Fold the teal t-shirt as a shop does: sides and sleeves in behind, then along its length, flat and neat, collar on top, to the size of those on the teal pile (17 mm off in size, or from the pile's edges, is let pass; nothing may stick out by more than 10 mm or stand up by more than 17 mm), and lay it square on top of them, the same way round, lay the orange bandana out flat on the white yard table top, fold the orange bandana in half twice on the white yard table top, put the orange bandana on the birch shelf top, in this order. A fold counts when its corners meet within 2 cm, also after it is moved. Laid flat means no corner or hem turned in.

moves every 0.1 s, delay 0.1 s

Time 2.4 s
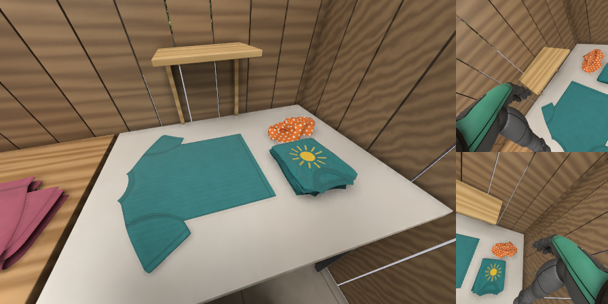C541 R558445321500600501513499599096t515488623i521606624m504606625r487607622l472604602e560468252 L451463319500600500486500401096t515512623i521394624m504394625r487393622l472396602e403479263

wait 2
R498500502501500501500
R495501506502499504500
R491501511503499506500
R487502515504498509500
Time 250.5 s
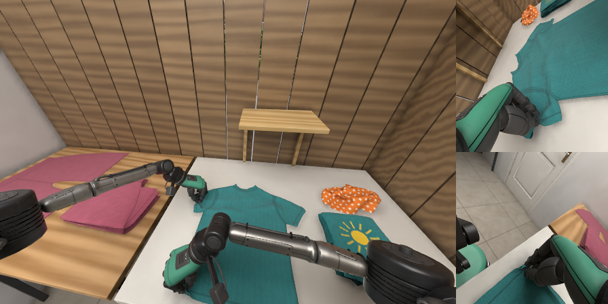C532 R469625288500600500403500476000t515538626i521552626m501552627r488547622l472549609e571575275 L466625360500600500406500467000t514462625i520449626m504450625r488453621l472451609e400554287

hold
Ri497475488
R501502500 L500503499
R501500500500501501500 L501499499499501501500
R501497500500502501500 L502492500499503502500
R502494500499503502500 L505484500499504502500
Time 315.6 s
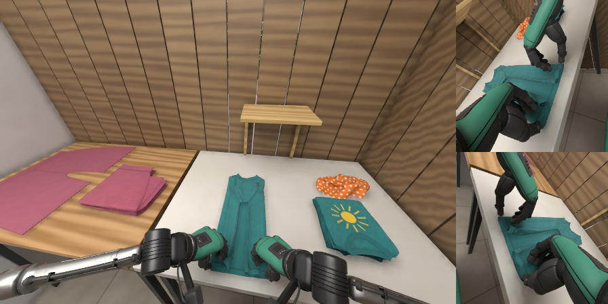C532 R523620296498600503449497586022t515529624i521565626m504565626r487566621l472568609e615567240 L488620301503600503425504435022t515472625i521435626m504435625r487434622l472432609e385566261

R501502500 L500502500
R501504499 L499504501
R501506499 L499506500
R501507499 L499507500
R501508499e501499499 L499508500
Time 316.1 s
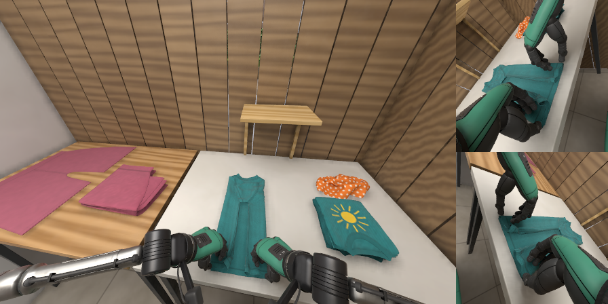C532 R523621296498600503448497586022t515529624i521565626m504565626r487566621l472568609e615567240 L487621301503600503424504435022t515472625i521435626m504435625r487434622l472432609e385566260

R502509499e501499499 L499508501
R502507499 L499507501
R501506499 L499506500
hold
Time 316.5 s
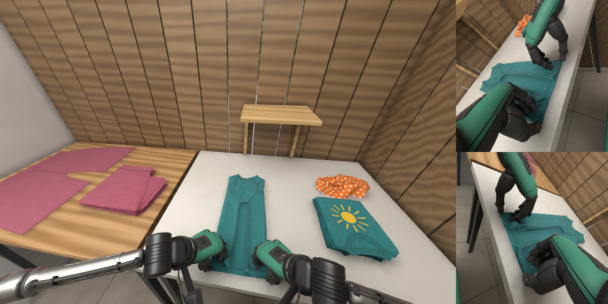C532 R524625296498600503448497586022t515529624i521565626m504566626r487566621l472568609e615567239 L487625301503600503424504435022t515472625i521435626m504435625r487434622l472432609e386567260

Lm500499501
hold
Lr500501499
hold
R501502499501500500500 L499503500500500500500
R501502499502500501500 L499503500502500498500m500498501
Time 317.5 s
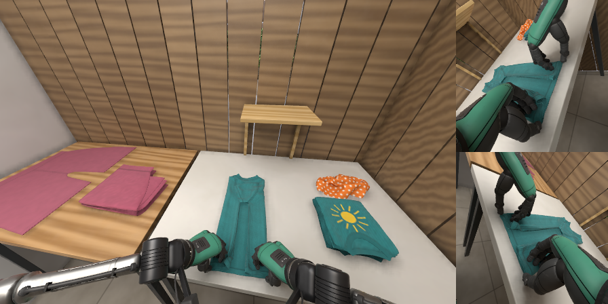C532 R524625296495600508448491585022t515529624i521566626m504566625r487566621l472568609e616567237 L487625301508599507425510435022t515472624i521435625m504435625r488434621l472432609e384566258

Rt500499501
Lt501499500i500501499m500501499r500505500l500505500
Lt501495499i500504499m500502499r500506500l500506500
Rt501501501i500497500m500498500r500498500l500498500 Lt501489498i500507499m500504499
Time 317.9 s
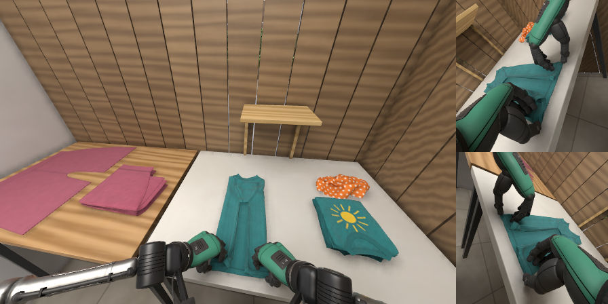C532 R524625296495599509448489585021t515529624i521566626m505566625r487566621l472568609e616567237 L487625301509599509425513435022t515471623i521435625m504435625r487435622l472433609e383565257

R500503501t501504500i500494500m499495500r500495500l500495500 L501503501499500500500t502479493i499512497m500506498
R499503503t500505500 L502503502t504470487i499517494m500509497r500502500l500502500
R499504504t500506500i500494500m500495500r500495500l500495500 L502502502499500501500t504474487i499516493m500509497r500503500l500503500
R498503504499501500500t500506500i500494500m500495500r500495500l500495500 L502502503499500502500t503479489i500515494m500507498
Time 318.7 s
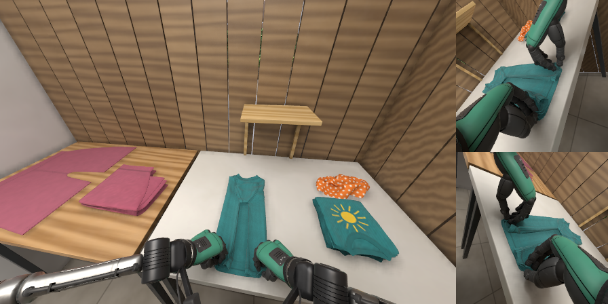C532 R523625297495600508449490585003t515537625i521554626m504556625r487556622l472558609e615568238 L488625302508599507425511435000t517454619i522443624m504445623r488444622l472442609e385567258

Ri500494498m500495500r500495500l501495500 L502503502i498519492m501508497r500503500l500503500
R500504502t500504499i500498500m500495500r500495500l501495500 Lt504476487
Rt500506499m500499500r500495500l500495500 Lt503475486i498520491m500508496r500502500l501502500
Rt501520494i499491497m500496498
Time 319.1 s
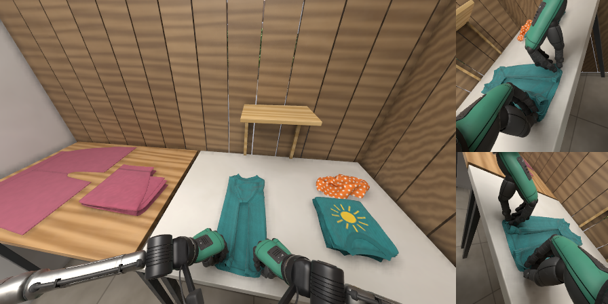C532 R522625298495600508449491585001t515536626i522551626m504552626r487550622l473552609e615568239 L489625303508600506424510435000t516454620i521442625m505446624r488447622l472445609e386568260

Rt503535485i498484493m501492495 Li499521491
Rt506545476i497478489m501488494 Ll500501500
Lt504475486m501508497r500501500
Ri498477488m501488494 Li502522491
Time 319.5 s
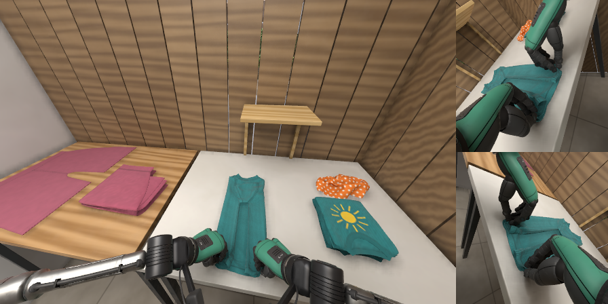C532 R522625298495600508449491585000t515538626i521551626m504552626r487547622l472549609e615568239 L489625303508600506424510435000t514454620i518442625m504446624r488449622l473447609e386568260

Lm501507497
Lt505475486r500501500l500501500
Lt504476486i499523490m500504498
R501502500 L500502499r500501500l500501500
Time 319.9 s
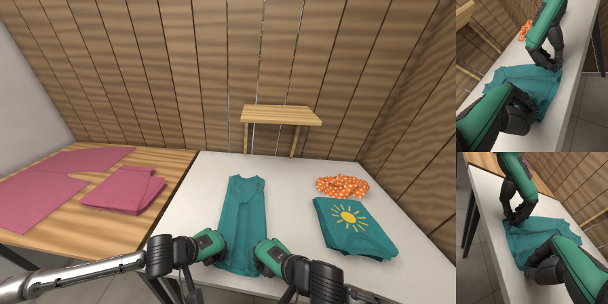C532 R522625298495600508449491585000t515538626i521552626m503552626r487547622l472549609e615568239 L489625303508599506425510435000t516451620i522442626m505451622r488449622l472447609e386568259

R501499500 L500498500499499501500l500501500
R501493501 L499493501m500505498
R500486501500501500500 L500486501500499501500i501523490
R500481501 L500481501
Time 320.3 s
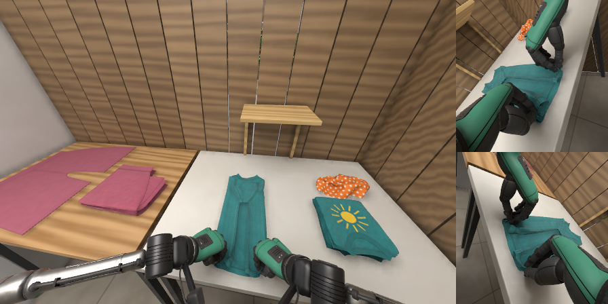C532 R522624298496600508449491586000t515538626i521552626m503552626r487547622l472549609e615568239 L489624303507600506425509435000t515451619i518443625m504451622r488450622l472449609e386568259

R500479501500501500500 L500479501500499500500t505476486r500501500
R501479502500501500500 L500479502500498500500i498523490l500501500
R500480502500502500500 L500479502t504481489m501505498
R500481503 L500481502500499500500r500501500
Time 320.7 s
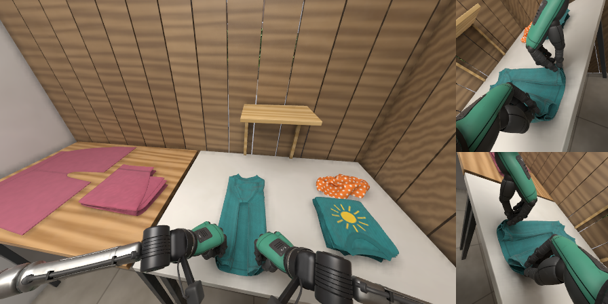C532 R522616298496600508450491586000t515538626i521552626m503553626r487547622l472549609e616566240 L489616303506600506426509433000t515443616i522449624m504451622r488451622l472449609e385566261

R500483502t506543476 L500483502500499500500i498517492m501507497r500501500l500501500e499492506
R501487501 L500488502
Lt505484490r500499500
L500498500r500497500l500497500
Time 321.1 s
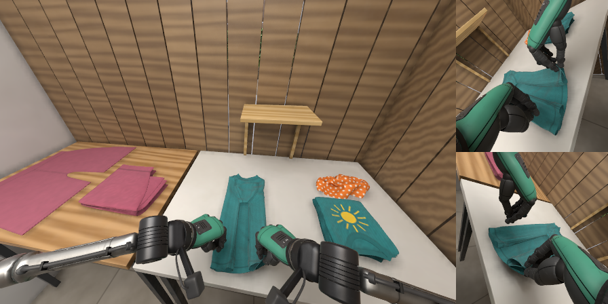C532 R523609299496600508452491587000t515538626i521552626m503553626r487547622l472549609e616564241 L489609304506600506427509432000t514443617i522449624m504451623r488452622l472450609e385563263

hold
Lt505485490i498517492
Lt503492494i499513495m500505498
Lt502498497i500510497m500503499
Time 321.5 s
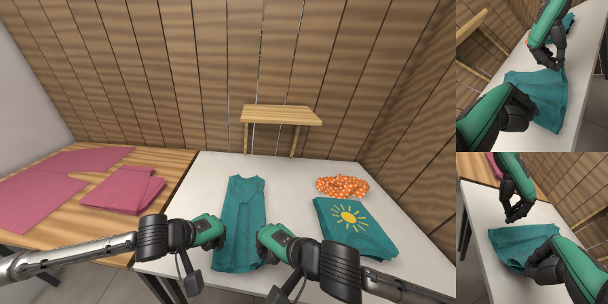C532 R523609299496600508451491587000t515538626i521552626m503553626r487547622l472549609e616564241 L489609304506600506427509432000t514442617i522449624m504451624r488449622l472447609e385563263

R500501500 L500501500t501502499i499506499m500499500r500498500l500498500
R500503500 L500504499t499515504i498494502m500491502r500492500l499492500
R500506499 L501508499t498526506i499484503m500486502r500486500l500487500
R500509499500499500500 L501511498t498528506i501482503m500484503r500490500
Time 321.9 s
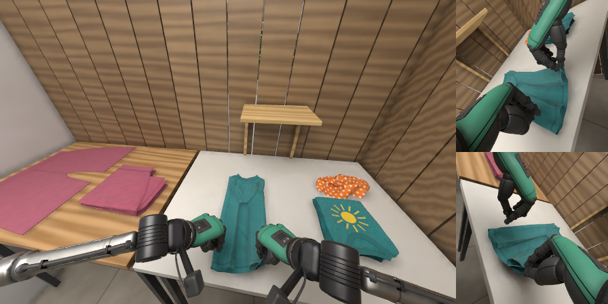C532 R523609299496600508451491587000t515538626i521552626m503553626r487547622l472549609e616564241 L489609304506600506427509432000t515446616i524450626m504451623r488447622l472445609e385563263

R500511499 L501513498499501501500t498527506i501486503m500487502r500491500l500492500
R500511500500499500500 L501514498i500492501m500493501l501495500
R499512499500499500500 L501514499t501504501i498496500
R499512499 L501514499500501501500t501501501i498497499m500498500
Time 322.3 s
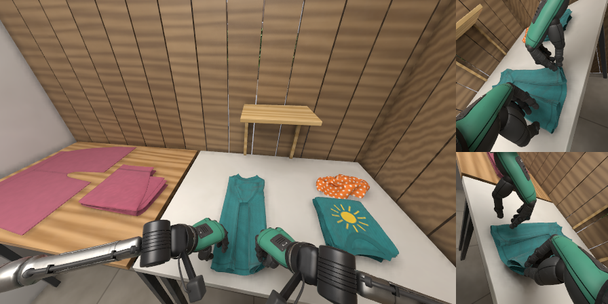C532 R523613299496600508450491586000t515538626i521552626m503553626r487547622l472549609e616565240 L489614303506600505426508433023t512473622i524434628m504436625r488434622l472432609e386565262

R500511499500499500500 L501514499i499500499
R500511500 L500513499t501499501i499502498
R500509500500499500500 L499512500499501500500
R500507500 L500511500
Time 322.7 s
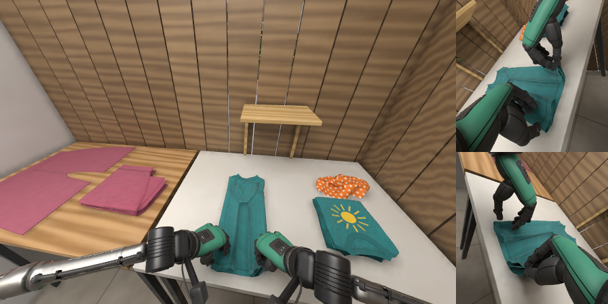C532 R523618299496600508449491586000t515538626i521552626m503553626r487547622l472549609e615566239 L490620303505600505426507433026t513474623i522432627m503434625r488433622l473431609e387567262

R500504500 L500510500499501501500t501499501i499500499
L500509500
L500507500t501500501
L500505500
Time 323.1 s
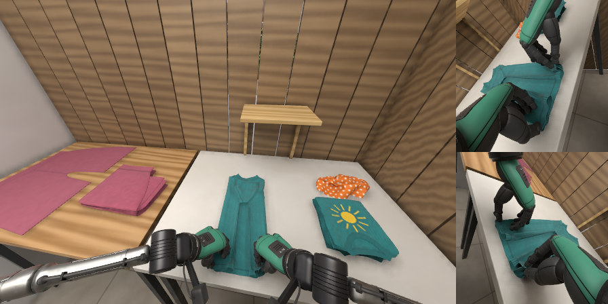C532 R522620299496600508449491585000t515538626i521552626m503553626r487547622l472549609e615567239 L489624303504600504425505434024t514473624i521434625m503434625r488433622l473431609e387569262

L500503500m501500500
hold
Lm501499500
hold
hold
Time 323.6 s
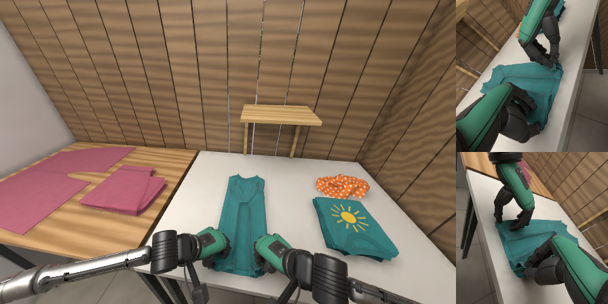C532 R522620299496600508449491585000t515538626i521552626m503553626r487547622l472549609e615567239 L490625303504600504425505434024t514473624i521434625m505434625r488433622l473431609e388569262

L500504500t501496500i500503500m500503500r500504500l500504500
L501504501t501495500i500504500m499504500r500505500l500505500
Li500504500r500506500l500505500
L501504502t501495500i500505500m500504500r500506500l500506500
Lt500496500i500505500m500504500r500506500l500506500
L500504501t500496500i500505500m500504500r500506500l500506500
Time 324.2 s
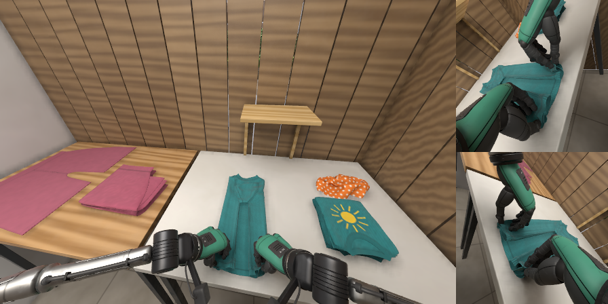C532 R522620299496600508449491585000t515538626i521552626m503553626r487547622l472549609e615567239 L490625304504600504425506434016t515469624i521438625m504438625r487439622l473437609e388570262

L500504501t500495500i500505500m500504501r500506500l500506500
L500504501t500495500i500506500m500504501r500506500l500506500
L500504501t500495500i500506500m500505500r500506499l500506500
Lt500494500i500507500m500505500r500506499l500506500
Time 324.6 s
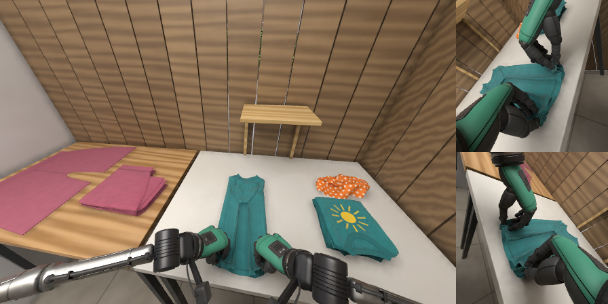C532 R522620299496600508449491585000t515538626i521552626m503553626r487547622l472549609e615567239 L491625305505600504425506435006t515464625i521443626m504443625r487446622l472445610e389570262

Lt500494500i500507499m500505500r500505500
Lt500492499i500503499m500505500r500503500
Lm500506500
Lt500496498i500502499m500501499
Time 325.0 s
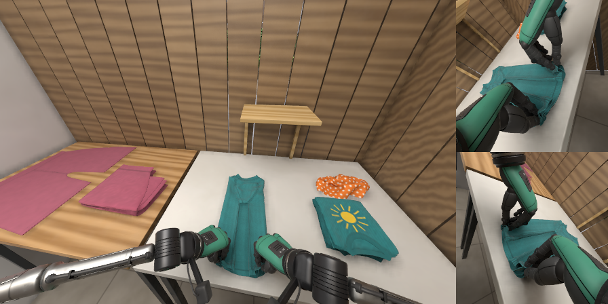C532 R522620299496600508449491585000t515538626i521552626m503553626r487547622l472549609e615567239 L491625305505600504425506435000t515461626i521448626m504448626r487452622l472451610e389570262

Lt502483493i499511496m501504497
Lt504470485i498518492m501507495
Lt506463479i498523489m501509495
Lt506467480
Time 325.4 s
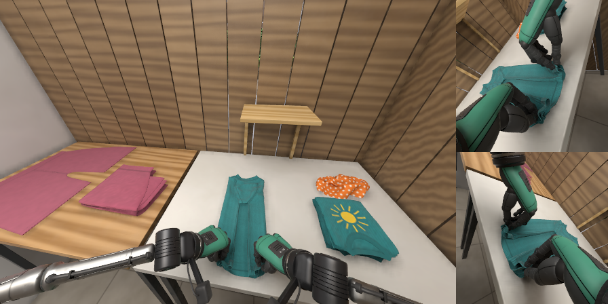C532 R522620299496600508449491585000t515538626i521552626m503553626r487547622l472549609e615567239 L491625305504600504425506434000t514453623i522449626m504450624r487453622l472451610e389570262

Lt506469481
R500499500 L499503499
R500497500 L498499499
R500495501 L498494500
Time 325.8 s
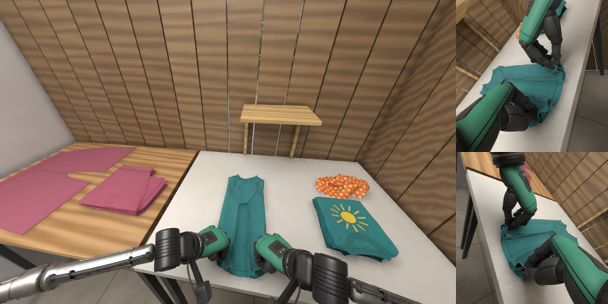C532 R522620299495600508449491585000t515538626i521552626m503553626r487547622l472549609e615567239 L491625305504600504425506434000t514450622i522450626m505450624r487453622l472451610e389570262

R500493501500501500500 L499487501500499500500
R500490501 L500482501501499499500
R500488500500501500500 L500480501501499499500
R500486501500501500500 L500480501501499499500i497522489m500510495
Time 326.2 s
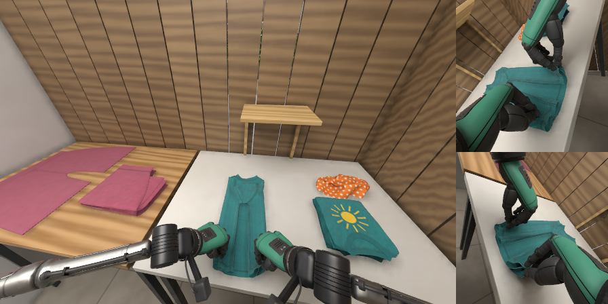C532 R522617299496600508450491586000t515538626i521552626m503553626r487547622l472549609e615566240 L491619305505600504425507434000t514450622i522450626m505450625r487453622l472451610e388569263

R500486501 L499480502501499499500
R500486501500501500500 L499481502501499499500
R500487501500501500500 L499484502t504486493i498511495m501505498r500496500l500496500
R500491501 L499487501500499499500t504487494i498510495
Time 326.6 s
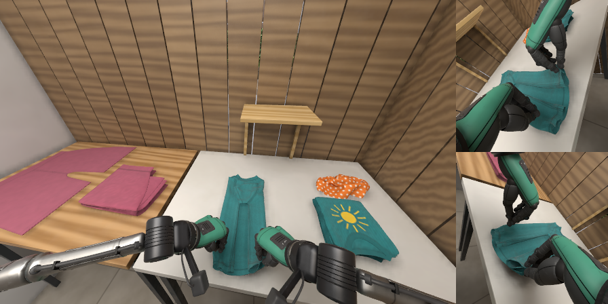C532 R522611299496600508451491587000t515538626i521552626m503553626r487547622l472549609e616565241 L490612305506600506426508433000t513450622i522451625m503450624r487453622l472451610e387566263

R499495500499501500500 Lt504487494
Lt503489494i499509496m501504498
R500499500 Lt503492496i500508498m501503499
Lt502497498i501505499m500501500
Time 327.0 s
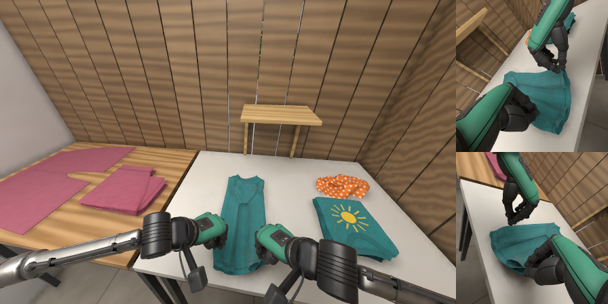C532 R522609299496600507452492587000t515538626i521552626m503553626r487547622l472549609e615565242 L490609306507600506427509432000t513451622i522449626m503450625r487449622l472447610e386565264

Lt500504500i500501500m500499501
R500501500 L500500500t500505500i501500500m499498501r500499500l500499500
R500502500 L499502500500501500500t500512501i500493501m499492501r500493501l499494500
R500504499 L499505499500502500500t500521502i501484503m499487501r500486501l501489500
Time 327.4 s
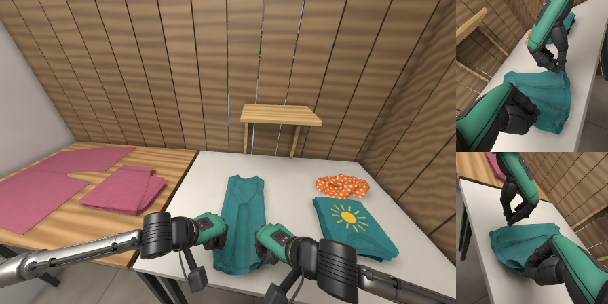C532 R522610299496600507452492587000t515538626i521552626m503553626r487547622l472549609e615565242 L490609306507600506427509432000t513455622i523449626m503449626r487448622l472446610e386565264

R500507499500499500500 L498509498500503500500t500523501i501477502m500484500r500482500l500483500
R500510499 L498511497501503500500i500482501m501486500r500488499
R500511499500499500500 L497513498501504500500t500507500i499489499r500493499l501492499
R500510499 L498514498500504500500t501502501i498496499r500497500l500496499
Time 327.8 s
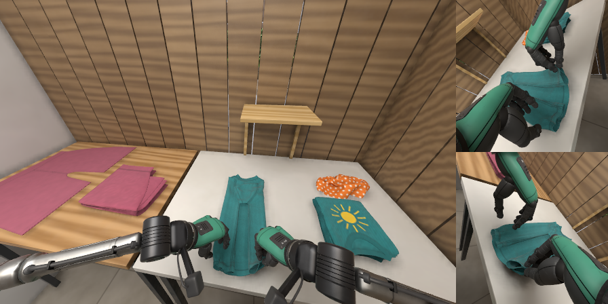C532 R522613299496600507451492587000t515538626i521552626m503553626r487547622l472549609e615565241 L490613305507600506424509435033t513478623i523429628m503431626r487431622l472429610e386565262

R500510499501499500500 L498514499500505500500t501500501i499500498l500498500
R500510499500499500500 L499513499500505499500i499502498
R500510499500498500500e501499500 L499512499500505499500t501499500m501500499
R500509499 L500512499500504500500t501499500i499501499
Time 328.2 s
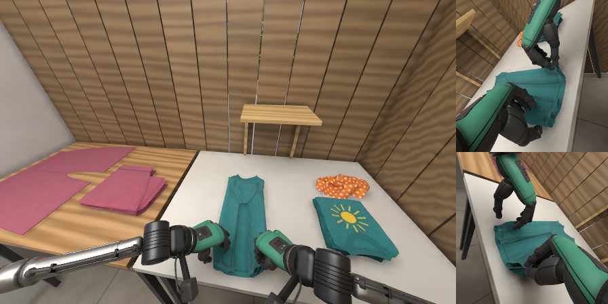C532 R522617299495600507450491586000t515538626i521552626m503553626r487547622l472549609e615567240 L489619304508600506420510441035t514479624i522429626m503429626r487429622l472427609e385564261

R501507499 L500512500500504500500
R500504499 L501511500500505499500
L501510500501505499500
L501508500501504500500
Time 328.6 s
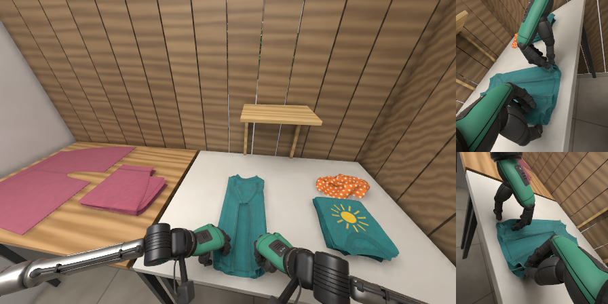C532 R522619298495600507449491585000t515538626i521552626m503553626r487547622l472549609e615566239 L489623304509599505416510446034t515478624i521429625m504429625r487429622l472427609e385565261

L501505500
L500504500500501500500
Lt501496500i500502500m500501500r500505500l500505500
Lt501491499i500504500m500502500
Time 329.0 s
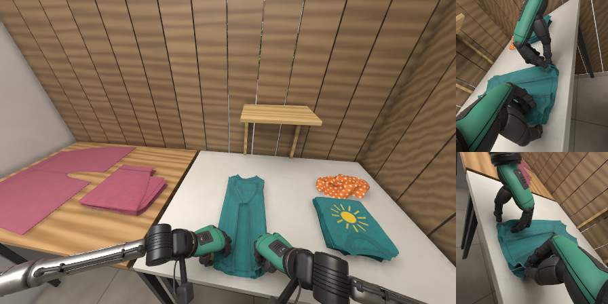C532 R522619299495600507449491585000t515538626i521552626m503553626r487547622l472549609e615567240 L490625305509599506415511449034t514478624i521429625m504429625r487429622l472427609e385565261

Lt501489498i500505499m500503499
Lr500502500l500502500
Lt500496500m500502500r500503500l500503500
Lt501492499i500505499m500503500
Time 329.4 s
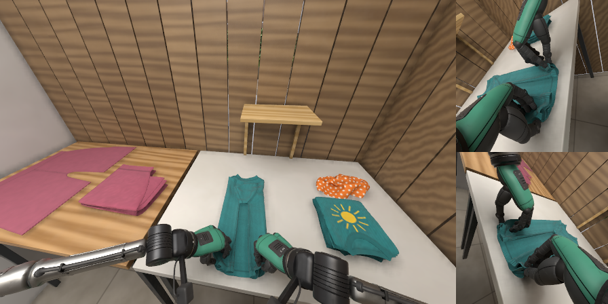C532 R522619298495600507449491586000t515538626i521552626m503553626r487547622l472549609e615567240 L490625304509599506415511449021t515468622i521434624m504432624r487434622l472432609e385565261

L500502500t502481493i499512497m500507498
L501502500499500501500t504470486i499518494m500510497r500502500l501502500
Lt503475488i499516495m500510498r500503500l501503500
L501501500i500514495r500503500l500503500
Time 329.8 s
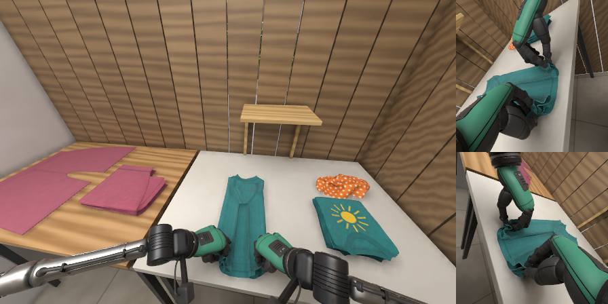C532 R522619298495600507449491585000t515538626i521552626m503553626r487547622l472549609e615567240 L490625305509599505415510449001t516455618i520440623m504439623r487437622l472435609e386566261

L501501500i500516495m501507499r500503500l500503500
L502501501t503480490i500517494m501508498r500504500l500504500
L502502501499500501500t503479489i499518494m500508497r500504500l500504500
Lt503478488i499518493m500508497r500504500l500504500
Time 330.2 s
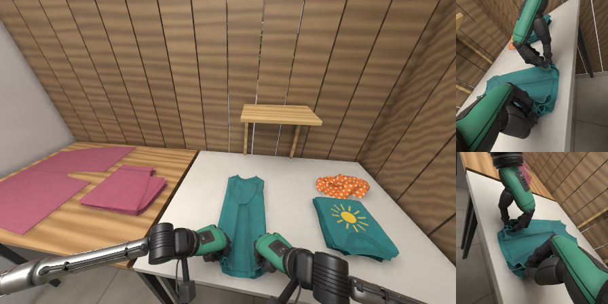C532 R522619298495600507449491585000t515538626i521552626m503553626r487547622l472549609e615567240 L491625305509599505415510449000t517455619i521440624m505441624r487441622l472439610e386566262

L501502500t503477488i499519493m500508497
Lm501508497r500502500l500502500
Lt503476487i500520492m501509497
Lt503475487r500502500l500502500
L500503500m500509496
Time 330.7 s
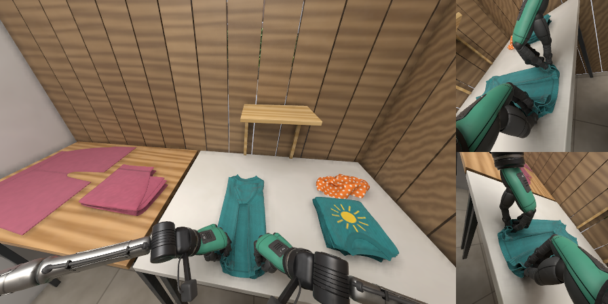C532 R522619298495600507449491586000t515538626i521552626m503553626r487547622l472549609e615567240 L491625305508600505414510449000t517455620i522441625m504442624r487445622l472443610e387567263

Lt501474486i495520492m500509496r500502500
Li494521492l500501500
Li495522491m500507497r500502500l500502500
Lt504475485i499523490
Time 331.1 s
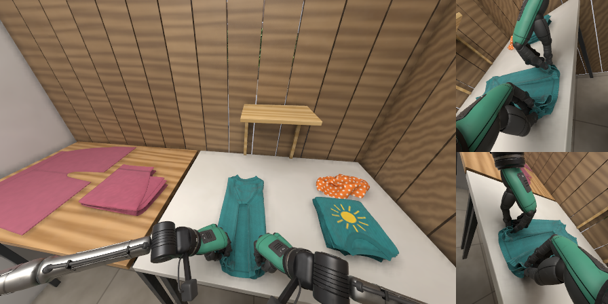C532 R522619299495600507449491585000t515538626i521552626m503553626r487547622l472549609e615567240 L491625305509600505414510449000t516454620i521440626m504446623r487447622l472445610e387567263

Lt504474485i499523490m501507497
hold
hold
hold
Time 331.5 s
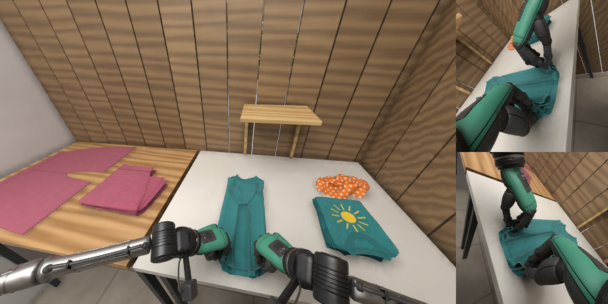C532 R522619298495600507449491586000t515538626i521552626m503553626r487547622l472549609e615567240 L491625305509600505414510449000t516454621i520440626m504447623r487448622l472446610e387567263

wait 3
R500499500 L499500499499499501500
R500497501 L499497499499498501500e500497503
R501495501 L499492500500497501500
R500493501 L500487500500497501500i499524490
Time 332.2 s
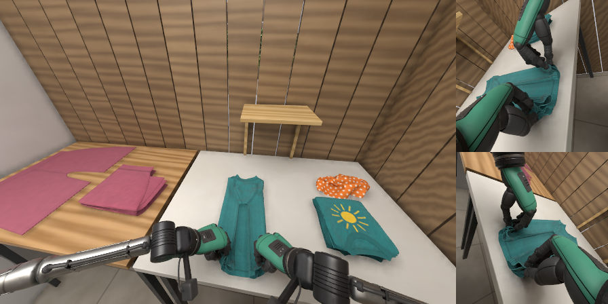C532 R522619298495600507449491586000t515538626i521552626m503553626r487547622l472549609e615566240 L491624305508600504415509448000t516454621i520440626m505446623r487448622l472446610e387567263

R500491500500501500500 L500483500500496500500
R500490500 L500482501500496500500r500501500l500501500
R500489501500501500500 L499483501500496500500t502474485m500508497
R500488501500501500500 L499483501500496500500
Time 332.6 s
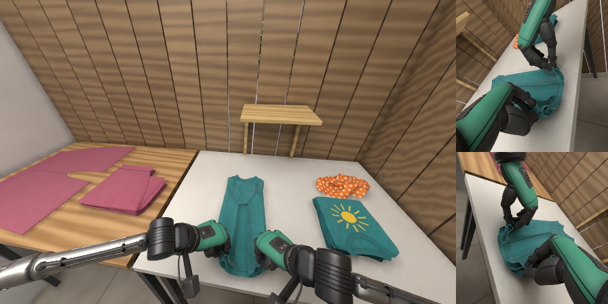C532 R522616299495600507450491586000t515538626i521552626m503553626r487547622l472549609e615565240 L491618305507600505418509444000t518453620i526441626m505447623r487448622l472447610e386565263

R499488501500501500500 L498483501500496500500t502474485
R500488501500501500500 L498483502500496500500r500501500l500501500
R500490501 L498486502500497500500i493524490
R500492501500501500500 L498489501500498500500m500508496
